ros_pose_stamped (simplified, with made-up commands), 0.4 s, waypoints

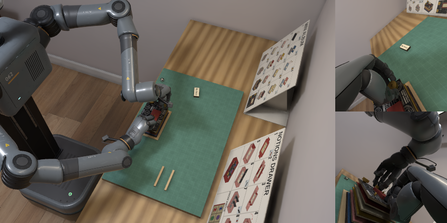R 571 111 90, 27 76 -59, 20 55 81, 0, tips 23 44 80, 23 37 119, 6 44 75, -13 41 66. L 587 213 94, 0 1 -100, 0 -100 -1, 17, tips 17 -32 123, 25 -65 124, 6 -64 124, -13 -40 64. Base. Camera 921 -566 1205, -22 55 -81, 93 38 0
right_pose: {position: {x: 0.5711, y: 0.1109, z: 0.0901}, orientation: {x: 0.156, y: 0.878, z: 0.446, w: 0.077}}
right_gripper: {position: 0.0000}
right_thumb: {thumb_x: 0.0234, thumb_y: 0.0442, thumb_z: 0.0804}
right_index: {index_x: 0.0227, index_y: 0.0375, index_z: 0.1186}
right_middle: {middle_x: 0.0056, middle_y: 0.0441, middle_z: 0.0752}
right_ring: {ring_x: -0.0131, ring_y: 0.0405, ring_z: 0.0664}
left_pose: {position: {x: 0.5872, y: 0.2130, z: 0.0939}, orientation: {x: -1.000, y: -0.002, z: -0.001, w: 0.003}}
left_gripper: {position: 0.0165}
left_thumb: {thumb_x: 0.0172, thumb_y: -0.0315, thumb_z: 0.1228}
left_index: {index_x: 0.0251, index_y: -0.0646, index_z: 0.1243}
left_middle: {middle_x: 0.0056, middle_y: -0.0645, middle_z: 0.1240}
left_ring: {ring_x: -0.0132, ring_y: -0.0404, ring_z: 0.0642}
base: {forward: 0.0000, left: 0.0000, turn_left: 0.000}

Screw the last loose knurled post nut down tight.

right_pose: {position: {x: 0.5710, y: 0.1173, z: 0.0885}, orientation: {x: 0.156, y: 0.878, z: 0.447, w: 0.077}}
right_gripper: {position: 0.0005}
right_thumb: {thumb_x: 0.0234, thumb_y: 0.0446, thumb_z: 0.0800}
right_index: {index_x: 0.0237, index_y: 0.0470, index_z: 0.1236}
right_middle: {middle_x: 0.0056, middle_y: 0.0439, middle_z: 0.0755}
right_ring: {ring_x: -0.0129, ring_y: 0.0405, ring_z: 0.0663}
left_pose: {position: {x: 0.5880, y: 0.2144, z: 0.0937}, orientation: {x: -0.999, y: 0.035, z: -0.001, w: 0.003}}
left_gripper: {position: 0.0015}
left_thumb: {thumb_x: 0.0177, thumb_y: -0.0398, thumb_z: 0.1210}
left_index: {index_x: 0.0251, index_y: -0.0587, index_z: 0.1234}
left_middle: {middle_x: 0.0056, middle_y: -0.0599, middle_z: 0.1222}
left_ring: {ring_x: -0.0132, ring_y: -0.0404, ring_z: 0.0599}
